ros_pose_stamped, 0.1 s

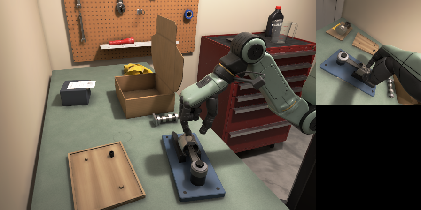R 527 -14 112, 0 0 -100, 99 -10 0, 11, tips 19 35 149, 20 78 150, 8 52 86, -13 48 79. Base. Camera 778 497 490, -23 -85 -47, -97 25 1
pose: {position: {x: 0.5268, y: -0.0144, z: 0.1121}, orientation: {x: -0.743, y: -0.670, z: -0.002, w: 0.001}}
gripper: {position: 0.0113}
thumb: {thumb_x: 0.0191, thumb_y: 0.0349, thumb_z: 0.1488}
index: {index_x: 0.0204, index_y: 0.0780, index_z: 0.1499}
middle: {middle_x: 0.0084, middle_y: 0.0524, middle_z: 0.0857}
ring: {ring_x: -0.0133, ring_y: 0.0482, ring_z: 0.0791}
base: {forward: 0.0000, left: 0.0000, turn_left: 0.000}

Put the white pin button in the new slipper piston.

pose: {position: {x: 0.5232, y: -0.0148, z: 0.1060}, orientation: {x: -0.743, y: -0.670, z: -0.002, w: 0.001}}
gripper: {position: 0.0110}
thumb: {thumb_x: 0.0190, thumb_y: 0.0350, thumb_z: 0.1488}
index: {index_x: 0.0201, index_y: 0.0779, index_z: 0.1498}
middle: {middle_x: 0.0074, middle_y: 0.0524, middle_z: 0.0887}
ring: {ring_x: -0.0133, ring_y: 0.0482, ring_z: 0.0793}
base: {forward: -0.0001, left: 0.0000, turn_left: 0.000}
